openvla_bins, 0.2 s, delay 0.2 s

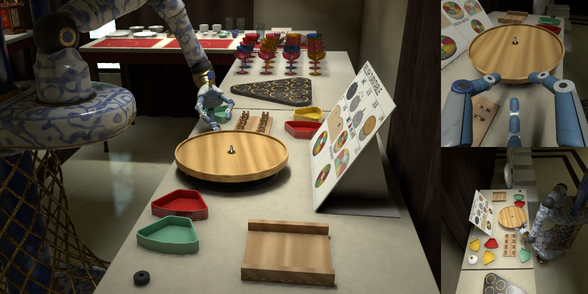R -9 -77 1442, 22 76 -61, -87 43 22, 55, tips 0 -35 146, 31 18 146, -31 18 147. Base. Camera 574, -2 -92 -39

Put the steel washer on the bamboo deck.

125 123 152 185 116 140 86 128 126 129 131 130 129 126 129 129 128 128 128
